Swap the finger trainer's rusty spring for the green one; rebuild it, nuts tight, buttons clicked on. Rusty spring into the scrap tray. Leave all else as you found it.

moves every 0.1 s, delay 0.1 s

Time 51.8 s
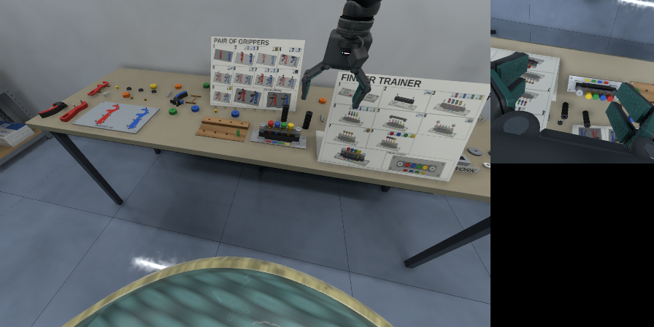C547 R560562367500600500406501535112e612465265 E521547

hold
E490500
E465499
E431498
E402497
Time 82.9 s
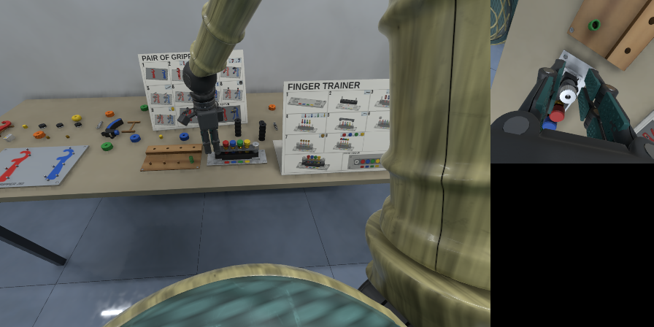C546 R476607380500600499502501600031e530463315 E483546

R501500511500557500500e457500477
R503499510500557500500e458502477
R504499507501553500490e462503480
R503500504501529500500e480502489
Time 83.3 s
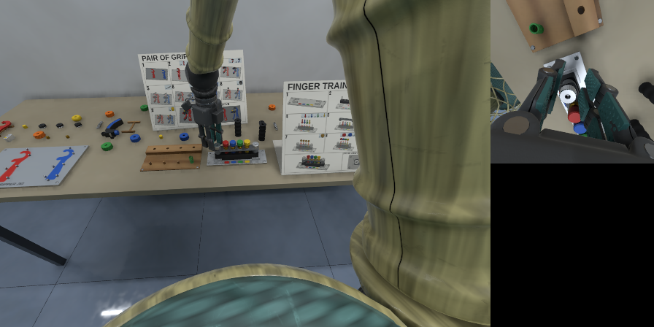C546 R477607384500600500569500572028e513464306 E483546

R500500500500500500500
R498500496500471500500
R496500492500450500500e534496518
R497500490500443500496e542497522
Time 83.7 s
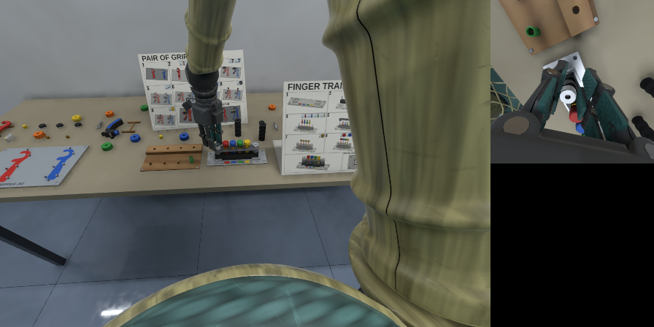C546 R477607382500600500541500591024e519463309 E483546

R499500490500442500500e544500523
R502500490500442500500e546503524
R504500490500442500500e547505525
R506500491500442500500e548508526
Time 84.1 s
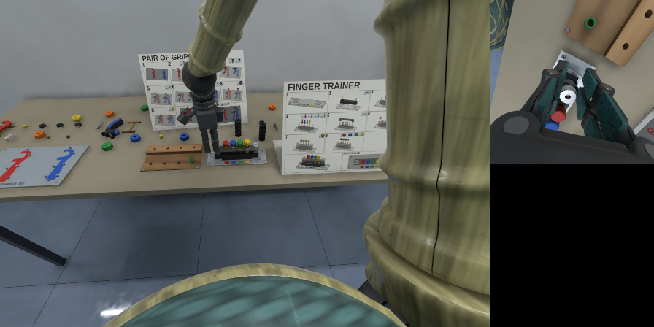C546 R477607378500600500454500589024e538463319 E483546

R507500493500447500500e544511525
R504500496500472500500e525507514
R500500500499501500510e500501501
R496500503499529499506e476495488
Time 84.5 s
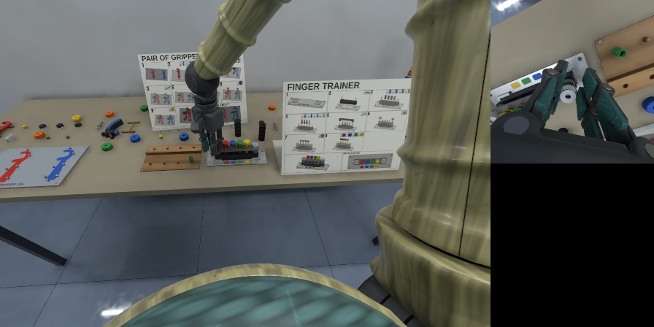C546 R478607376500600500425500566035e549466325 E483546

R494500506500549500500e460491479
R494500508500557500500e455492476
R497499510500558500500e455495476
R499500510500558500500e456497476
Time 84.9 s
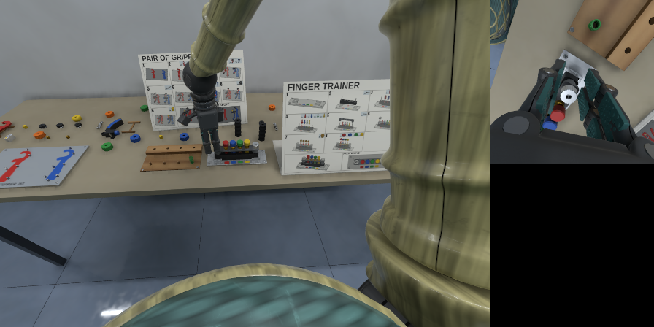C546 R476607379500600500490500599031e531463315 E483546

R501499510500558500500e457499477
R503499510500558500500e458502478
R504500508500553501490e462504480
R503500504501529500500e479502488
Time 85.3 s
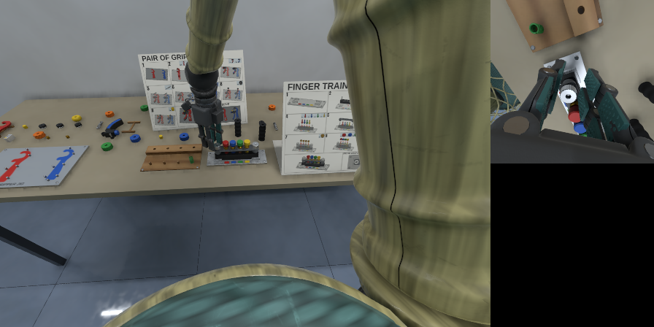C546 R477607384500600499569501572028e513464306 E483546

R500500500501499500500e499499499
R498500495500471500500e520497510
R497500492500451499500e535497518
R497500491500443499500e541498521
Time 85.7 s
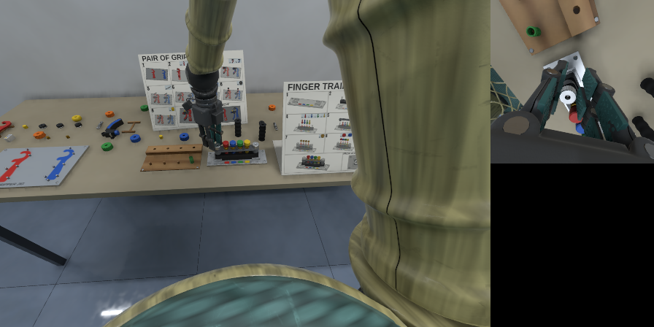C546 R477607382500600500541500591024e519463309 E483546

R499500490500442500500e544500523
R502500490500442500500e546502524
R504500490500442500500e547505525
R506500491499441500500
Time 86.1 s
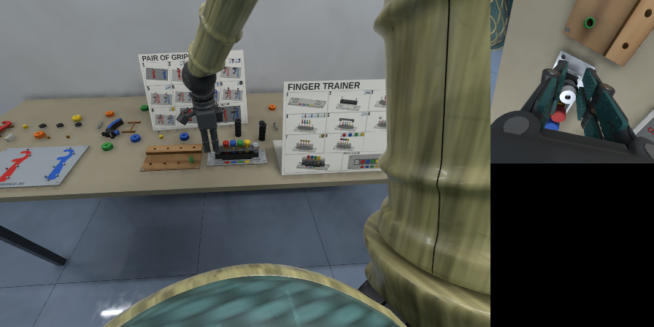C546 R477607377500600500445500583024e538464319 E483546

R507500492499446500500
R504500496500471500500
R500500500500501500510
R497500504500529500506e480495490
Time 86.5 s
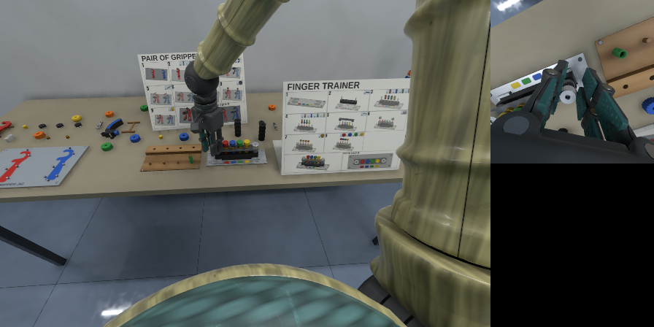C546 R478607376500600500421500561031e548466324 E483546

R495500507500549500500e464492481
R494499508499557500500e456492476
R495499509500558500500e455495476
R499500510500558500500
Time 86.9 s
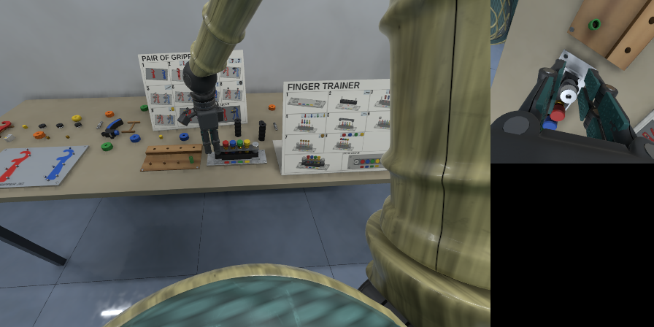C546 R476607379500600500490500599030e531463315 E483546

R502500510500558501500
R503499509500558500500e458501478
R504499508500553500490e463503481
R503500505500528500500
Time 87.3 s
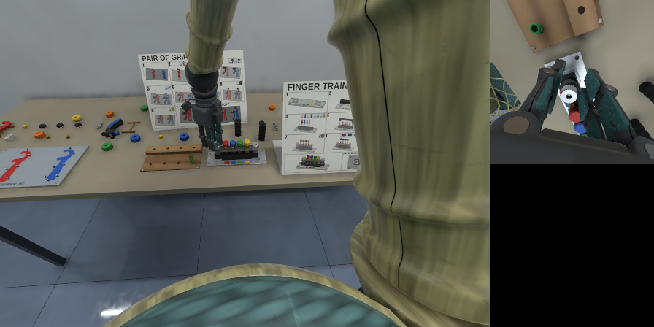C546 R477607384500600500570500572027e513464306 E483546

R500500500500499500500
R498500495501471500500
R496500492501451500500e534496516
R497500490500443499500e542498522
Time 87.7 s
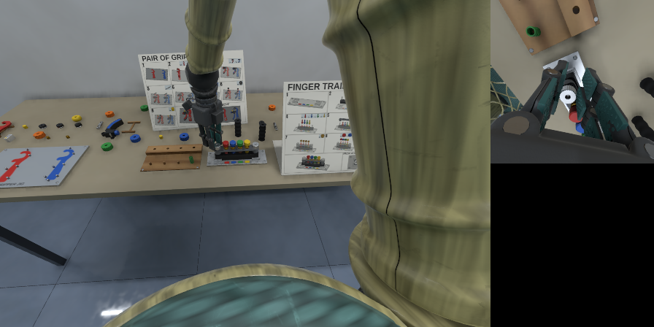C546 R477607382500600500541500591024e519463309 E483546

R499500490500442500500e545500523
R501500490500442500500e546502524
R504500490500442500500e547506526
R506500491499442500500e548509526
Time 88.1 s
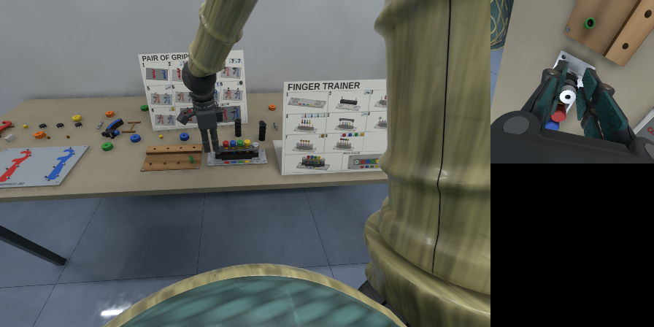C546 R477607377500600500444500583024e539463319 E483546

R507500492499447500500e544511524
R504500496500471500500e525507514
R500500500500500500510
R497501504500529500507
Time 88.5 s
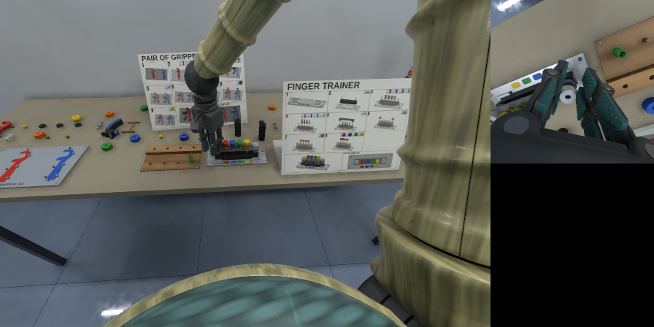C546 R478607376500600500424500565029e549466325 E483546

R495500507500550500500e460491479
R494499508500558500500e455492476
R496499509500558500500e455495476
R499500510500558500500e456497477
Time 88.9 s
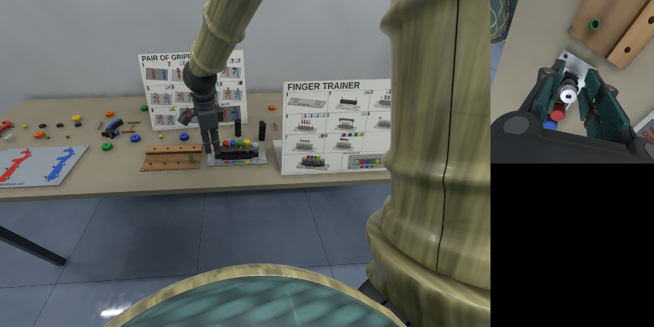C546 R476607379500600500490500599031e531463315 E483546

R501500510500558501500
R503499510500558501500
R505499508500553500490e461504480
R502500504500528500500
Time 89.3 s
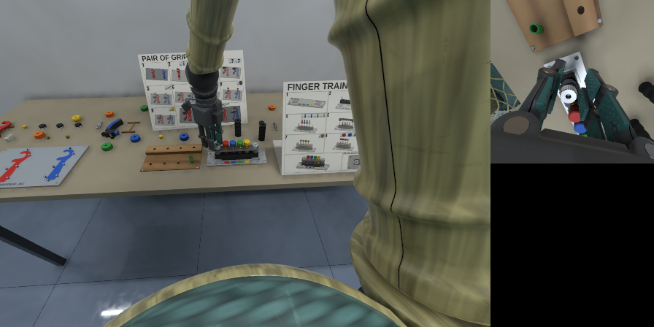C546 R478607384500600500573500568024e513464306 E483546

R500500500500499500500
R498500496500471500500
R496500492501451499500e534497517
R497500490501443500496
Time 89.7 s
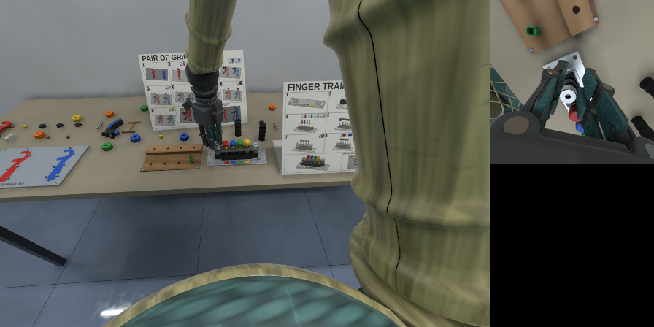C546 R476607382500600500530499595024e520463309 E483546

R499500489500442500500
R501500490499442500500e545503524
R502499490499442500500e548506526
R505498491500442500500e549508526
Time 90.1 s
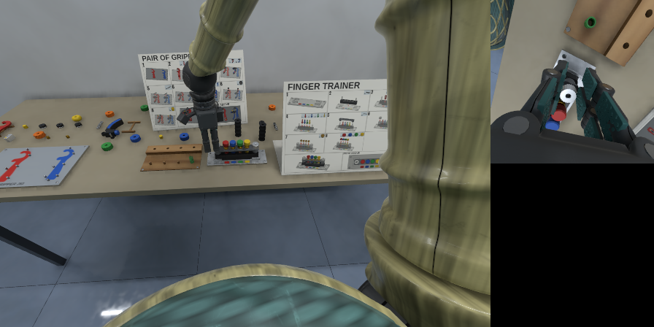C546 R477607378500600500454500589024e539463319 E483546

R506498492500447500500e545510524
R504498496500467500500e528508515
hold
hold
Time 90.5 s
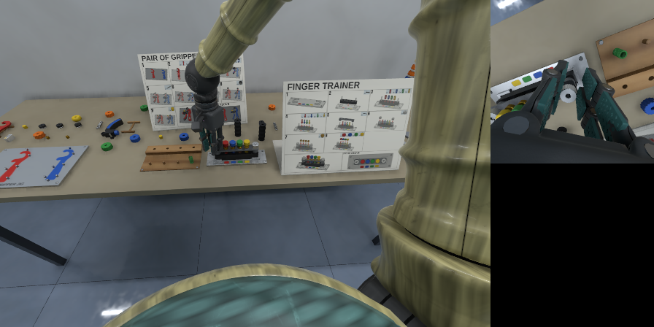C546 R478606376500600500416500554024e552466325 E483546

hold
R500499500500500500500
R500493500
R499487499500501500500
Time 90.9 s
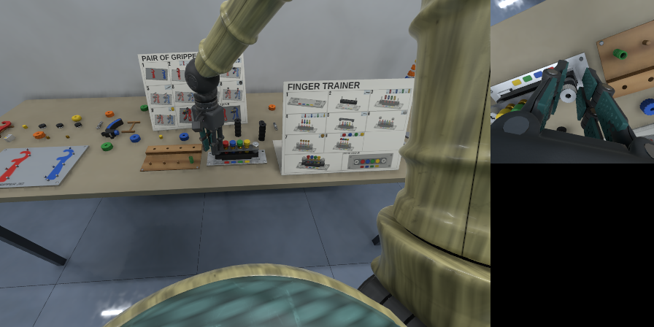C546 R478605376500600500416500554024e552466325 E483546

R496485496500504500500
R492487493500509500500
R486494488500516500500
R481500483500523500500e470492483
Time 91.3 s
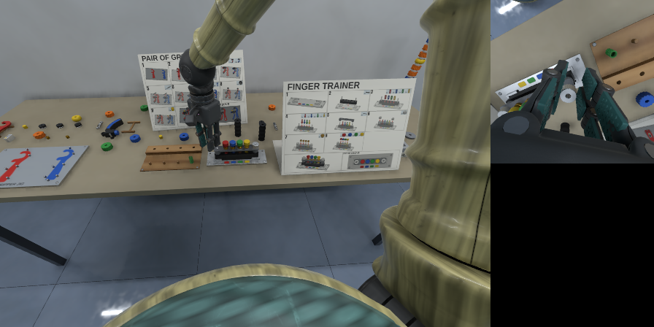C546 R475600373500600500425500566024e548462319 E483546

R477503480500527500500e465492480
R476504479499529500500
R476504479499529500500
R477504480500528501500
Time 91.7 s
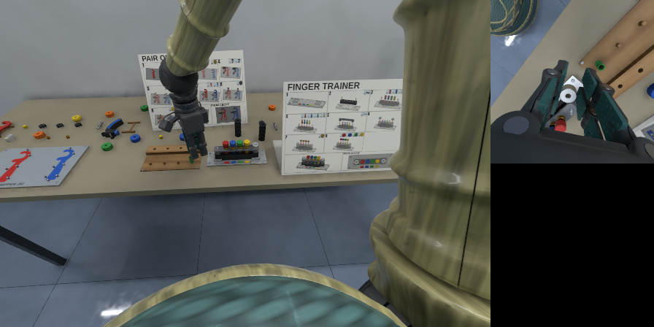C546 R465602364501600500460501591024e530459309 E483546

R479507481500526501500
R482512484500522501500e469503484
R488525490500514500500e473509499
R494536495500507500500e476514512
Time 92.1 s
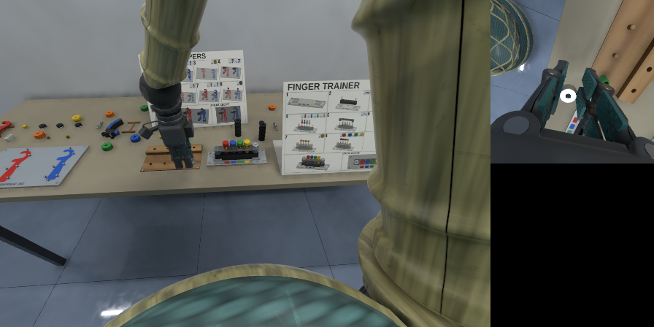C546 R457608357500600500491500600024e516461302 E483546

R498534499
R500525500
R500516500
R500511500500500500500
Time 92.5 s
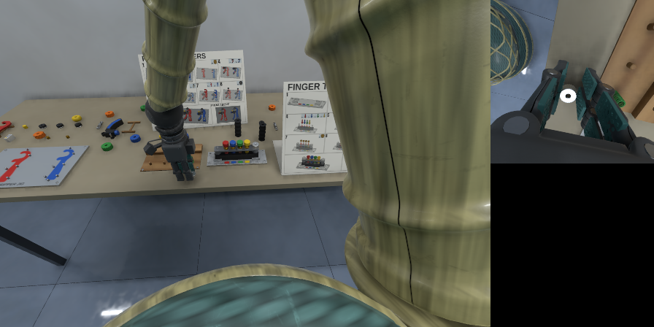C546 R456621357500600500493500600024e509466307 E483546

R500506500
hold
hold
R501501499500500500511
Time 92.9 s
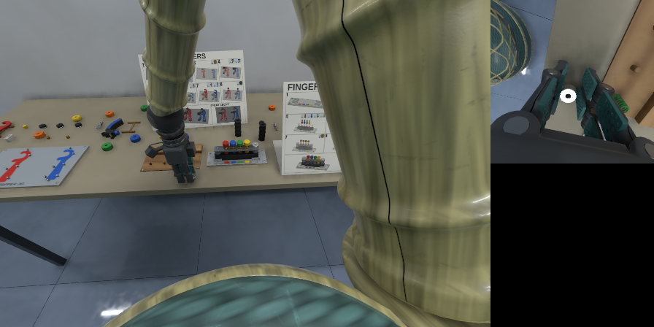C546 R456621357500600500493500600024e508466308 E483546

hold
hold
hold
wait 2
R500491500
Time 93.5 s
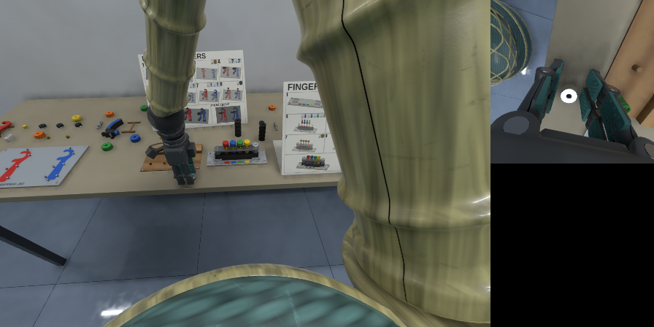C546 R457622356500600500493500600035e508466308 E483546

R500480500
R500465500
R501455500500501500500e524482480
R507454502500503500500
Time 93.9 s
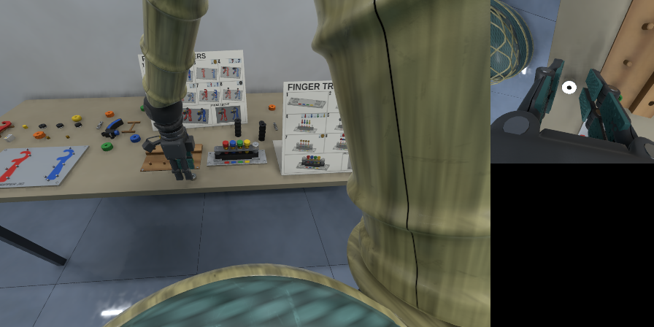C546 R457611357500600500494500600035e516460301 E483546

R516462505500507500500
R529478511499513500500
R541492516499518500500e519493495
R549499518500521500500e517494497
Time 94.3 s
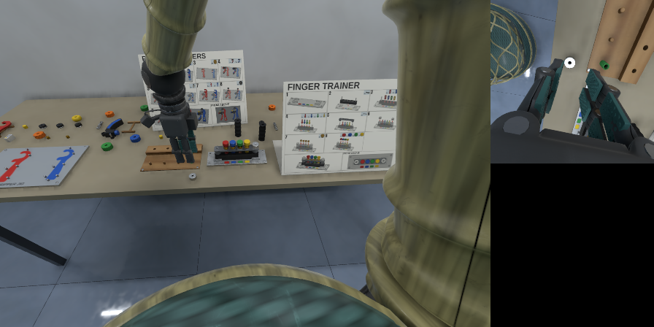C546 R469597361500600500512500599035e525455295 E483546

R551499518500522500500e515495497
R552499518500522499500e513496497
R551500519500522499500e511497498
R552501519500522499500e509498499
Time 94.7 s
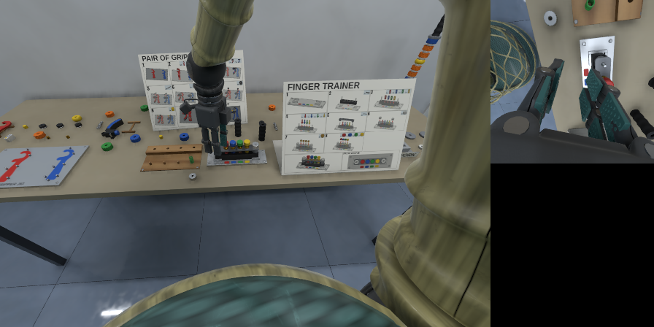C546 R492597369499600500545501589035e532453294 E483546

R551500518500522499500e508498500
R548500517500521499500e507499501
R544500516501519499500e505499502
R532500512501514499500e501500502
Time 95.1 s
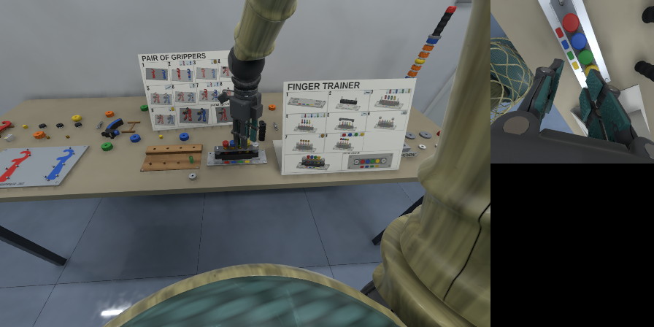C546 R511597376499600499568501573035e537452296 E483546

R519500507500509499500e493501499
R509500503e490501498
hold
hold
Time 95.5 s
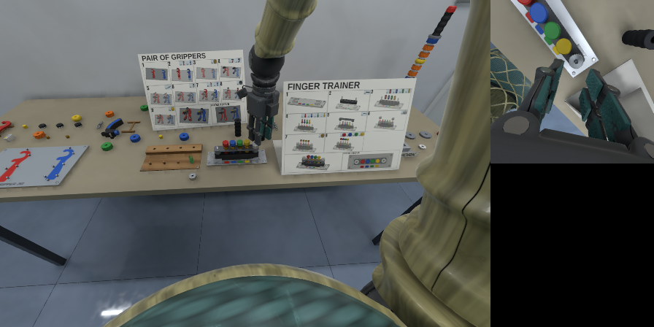C546 R519597378500600499576501565035e536453295 E483546

hold
R500506500501500500497
R500512499
R500518499
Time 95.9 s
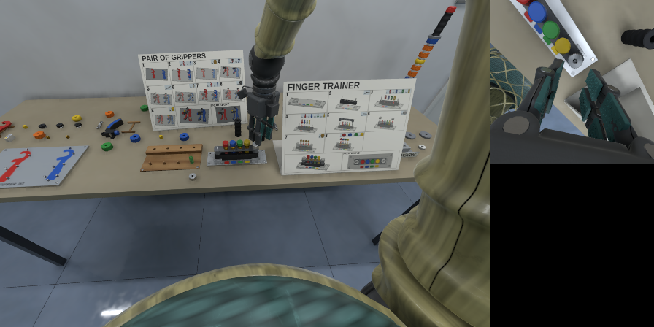C546 R519599378500600500576500565032e535453297 E483546

R500521499
R500519499
R500514500
R500507500
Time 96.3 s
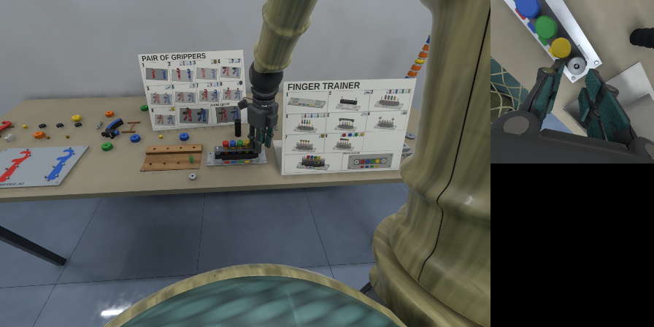C546 R519607378500600500576500565032e533456303 E483546

hold
hold
hold
R500500500500496500481
R501500501500489500500
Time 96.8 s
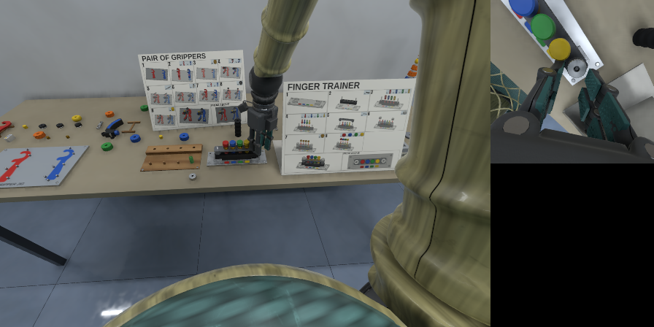C546 R519608378500600500574500567030e534456303 E483546

R503500504500470500500e530500512
R505500507500451499500e548502518
R504500509500443499500e553505520
R501500510500442500500e552509521
